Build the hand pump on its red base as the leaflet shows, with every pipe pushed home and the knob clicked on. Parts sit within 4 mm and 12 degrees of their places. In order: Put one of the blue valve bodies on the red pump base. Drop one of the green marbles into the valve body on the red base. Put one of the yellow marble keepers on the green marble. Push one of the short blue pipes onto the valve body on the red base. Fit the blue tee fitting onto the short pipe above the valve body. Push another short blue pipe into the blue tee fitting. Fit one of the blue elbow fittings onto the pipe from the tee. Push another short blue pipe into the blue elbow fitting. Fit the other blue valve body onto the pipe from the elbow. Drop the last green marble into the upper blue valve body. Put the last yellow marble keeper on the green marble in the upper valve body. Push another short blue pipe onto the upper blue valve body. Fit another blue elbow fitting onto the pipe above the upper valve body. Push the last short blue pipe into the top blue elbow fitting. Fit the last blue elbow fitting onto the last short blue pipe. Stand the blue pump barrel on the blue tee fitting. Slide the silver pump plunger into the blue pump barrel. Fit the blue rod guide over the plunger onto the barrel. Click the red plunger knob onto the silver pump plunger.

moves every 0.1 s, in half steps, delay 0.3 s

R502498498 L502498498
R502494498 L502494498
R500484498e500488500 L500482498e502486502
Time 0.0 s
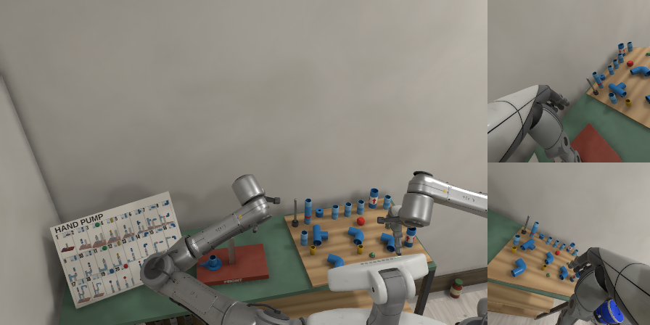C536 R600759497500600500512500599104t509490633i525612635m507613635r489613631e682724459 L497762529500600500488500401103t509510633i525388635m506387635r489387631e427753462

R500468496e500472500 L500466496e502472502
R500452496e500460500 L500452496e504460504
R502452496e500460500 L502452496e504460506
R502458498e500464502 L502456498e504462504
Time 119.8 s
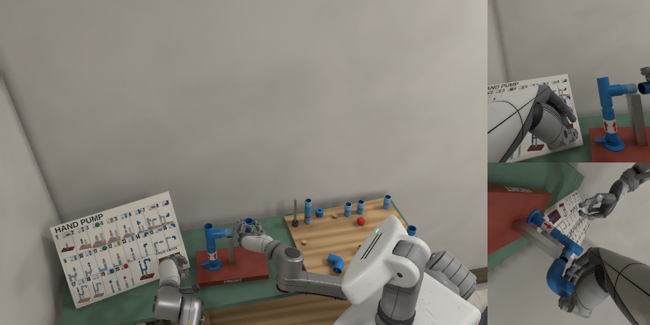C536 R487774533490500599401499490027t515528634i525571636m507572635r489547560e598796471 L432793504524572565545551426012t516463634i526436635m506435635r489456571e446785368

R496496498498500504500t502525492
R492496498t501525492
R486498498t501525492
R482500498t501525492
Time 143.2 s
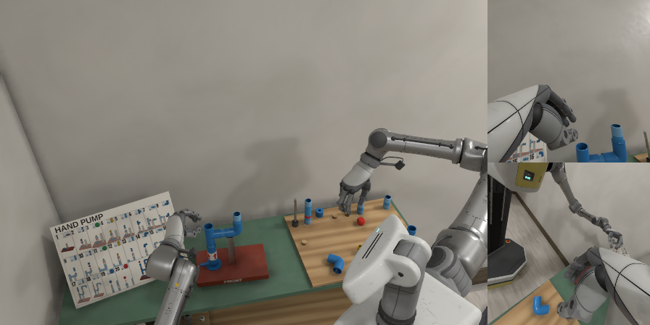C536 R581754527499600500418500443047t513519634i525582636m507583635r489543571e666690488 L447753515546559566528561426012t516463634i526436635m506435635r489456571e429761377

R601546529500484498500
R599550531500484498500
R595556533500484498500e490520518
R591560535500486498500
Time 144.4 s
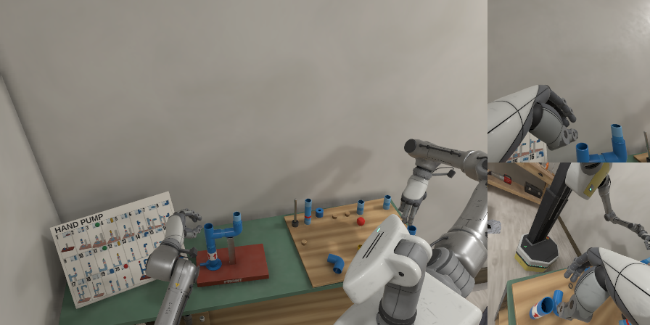C536 R636791549498600500438499422047t513519634i525582636m507583635r489543571e662706495 L447754515545560566528561426012t516463634i526436635m506435635r489456571e429761377

hold
R500500498
R500500498500500500500
hold
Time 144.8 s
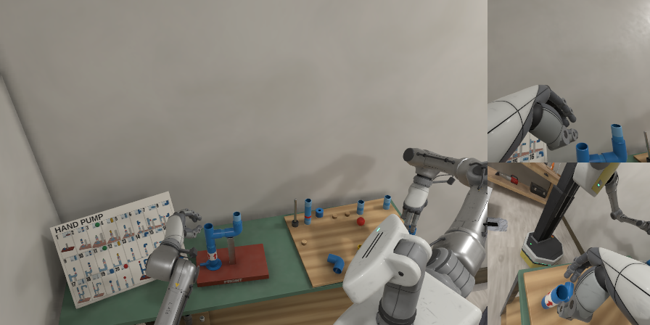C536 R638798550500600500440500420047t513519634i525582636m507583635r489543571e661710496 L447754515545560566528561426012t516463634i526436635m506435635r489456571e429761377

hold
R498508496
R496518494500500498500
R496528496
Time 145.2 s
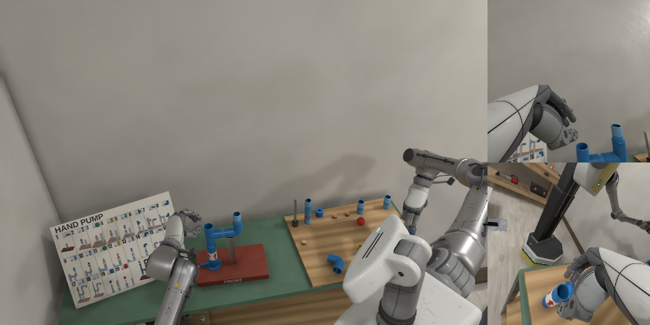C536 R638798550500600500440500420047t513519634i525582636m507583635r489543571e660710496 L447754515545560566528561426012t516463634i526436635m506435635r489456571e429761377

R498532498
R500530498
R500524496e486516512
R500514496
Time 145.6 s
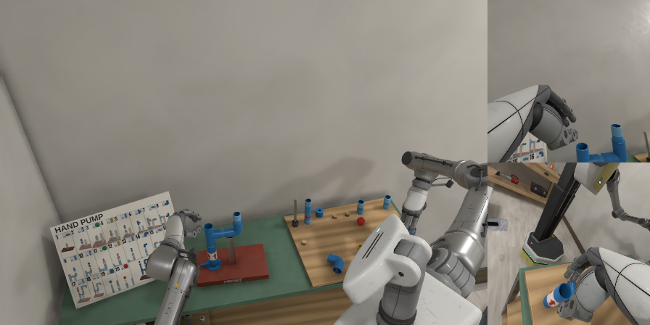C536 R638803550500600500440500420047t513519634i525582636m507583635r489543571e659713497 L447754515545560566528561426012t516463634i526436635m506435635r489456571e429761377

R498504498
hold
hold
hold
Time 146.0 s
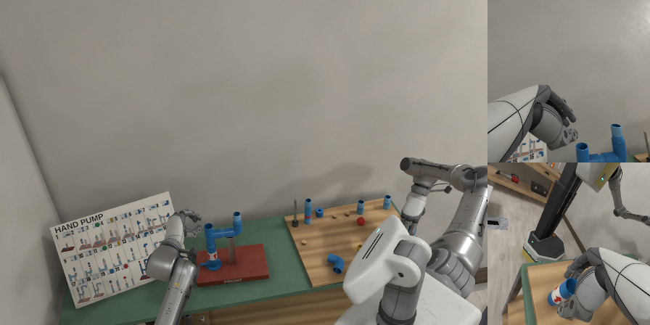C536 R638808550500600500440500420047t513519634i525582636m507583635r489543571e658715498 L447754515545560566528561426012t516463634i526436635m506435635r489456571e429761377

hold
hold
hold
R498496498
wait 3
Rt501504500i500496500m500497500
Rt501506500i500494500m500495500
hold
Rt501504500i500494500m500495500
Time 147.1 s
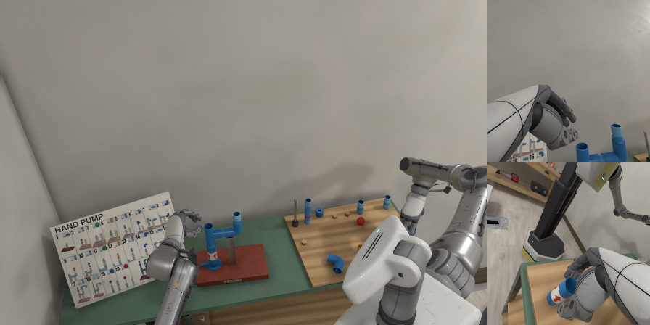C536 R637808550500600500440500420047t513519634i525582636m507583635r489543571e658715498 L447754515545560566528561426012t516463634i526436635m506435635r489456571e429761377

Rt501504500i500494500m500495500
Ri500494500m500495500
Rt501504500i500494500m500495500
Rt500499500i500499500m500495500
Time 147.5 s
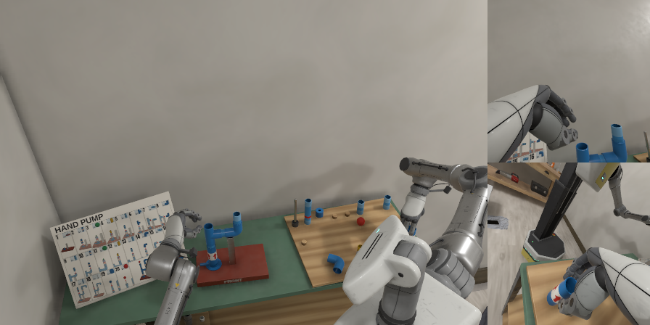C536 R637808550500600500440500420033t514525634i525574636m507576635r489543571e658715498 L447754515545560566528561426012t516463634i526436635m506435635r489456571e429761377

Rm500495500
R500498496i500500499m500495500
Rt501506499i500496499m500499499
Rt501514497i500492498m500497498r500500498
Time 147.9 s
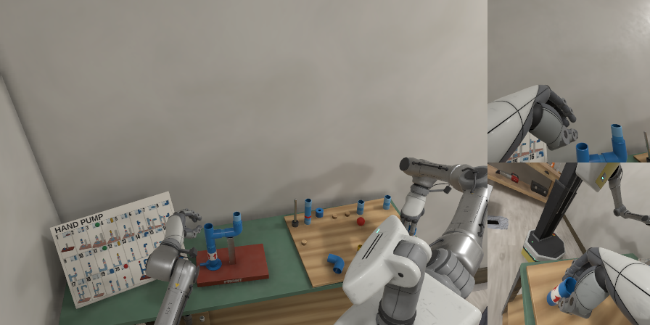C536 R637808550500600500440500420029t514525634i525571636m507570635r489543571e658715498 L447754515545560566528561426012t516463634i526436635m506435635r489456571e429761377

Rt501514497r500500497
Rt501513497m500496498r500500497
R498490498t501514497i498492498m500494498r500500497
R498478498t501516497i498491498r500500497
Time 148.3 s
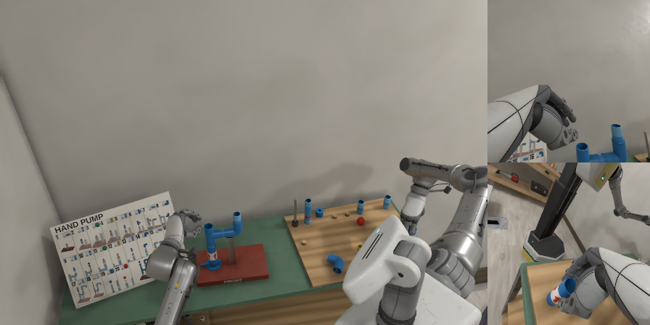C536 R637808550500600500440500420026t515527634i526570635m507570635r489543570e658715498 L447754515545560566528561426012t516463634i526436635m506435635r489456571e429761377

R492464496t501516496r500500497
R480454493t501516496m499494498r500500497
R458448493t501515496i498490497r500501497
R434442492t501515496r500501497
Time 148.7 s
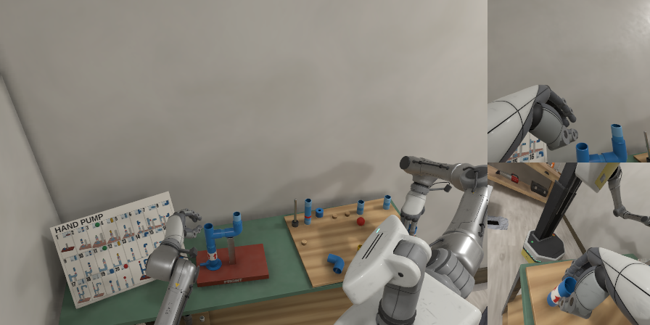C536 R637805550501600500439500420026t515528634i526570636m507569635r489543566e659713497 L447754515545560566528561426012t516463634i526436635m506435635r489456571e429761377

R416440490t501515496r500501497
R408440489t501515496i499490497r500501498
R404444489t501518495i499489496m500493497
R404448489t502520494i499488496m500492497r500502499e476488517
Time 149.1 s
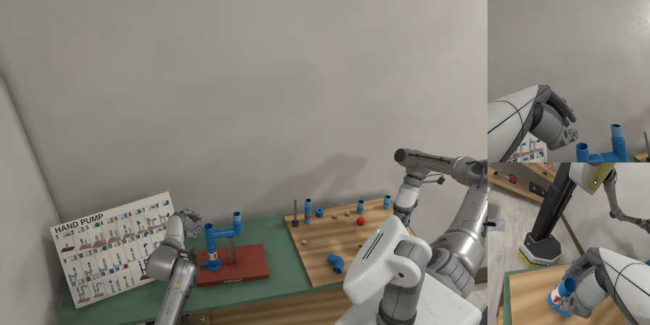C536 R624793548501600500440501420026t515528634i525570636m506569635r489544562e660707496 L447754515545559566528561426012t516463634i526436635m506435635r489456571e429761377

R402450487t501518496i498489497m500493498
R400450487500504502500t501515496i498490497m500495498
R402452487500510502500t501516496m500494498
R402452487500514502500t501517496
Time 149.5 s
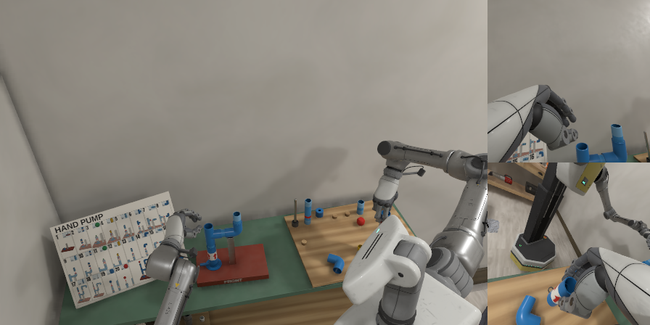C536 R604782547501600500440501420025t515528634i526570635m507569635r489546560e656703498 L447753515545559566528561426012t516463634i526436635m506435635r489456571e429761377

R402454487500516502500t501517496
R402454489500518502500t501519495i498488497m500493497e465494521
R400454489500518502500t502521494i498487496m500492497
R398454487500520502500t502522494
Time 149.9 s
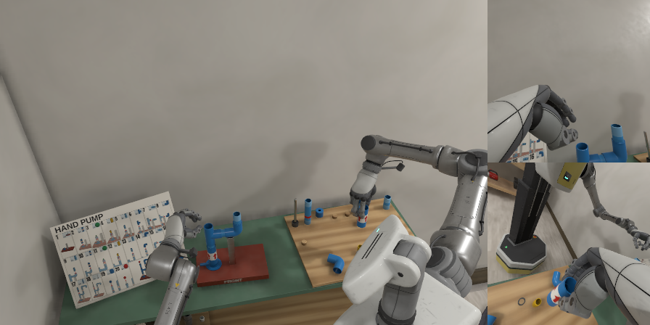C536 R586774545501600500434501425025t515528634i526570635m507569635r489547560e653702500 L447754515545560566528561426012t516463634i526436635m506435635r489456571e429761377

R400456487500522502500t502522494
R400456487500522502500t502522494
R400458487500522502500t502522494e453492521
R400458487502524502500t502522494
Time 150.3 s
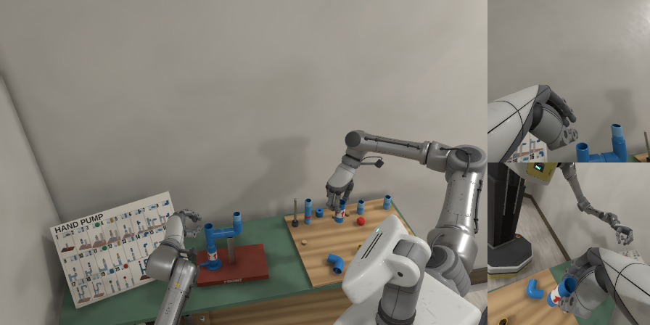C536 R562764542501600500423500437025t515528634i526569636m507569635r489547560e644701505 L447754515545560566528561426012t516463634i526436635m506435635r489456571e429761377

R400458489502524502500t502522494
R398460487502524502500t502522494
R398460487502524502500t502522494
R398462487502524502500t502522494e433486518
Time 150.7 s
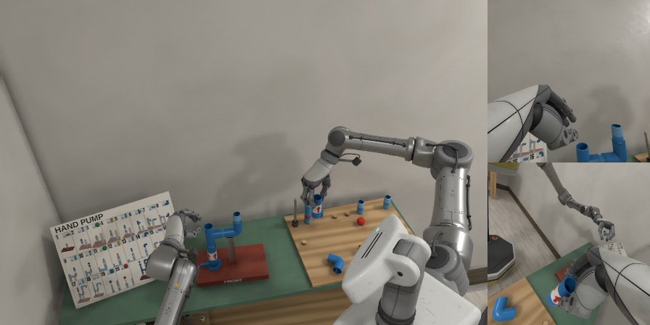C536 R541755540500600500413500451025t515528634i526569636m507569635r489547560e635699509 L447754515545560566528561426012t516463634i526436635m506435635r489456571e429761377

R398462489502522502500t502522494e428482516
R396464489502522502500t502522494
R396466487502522502500t502522494
R396466487502520502500t502522494
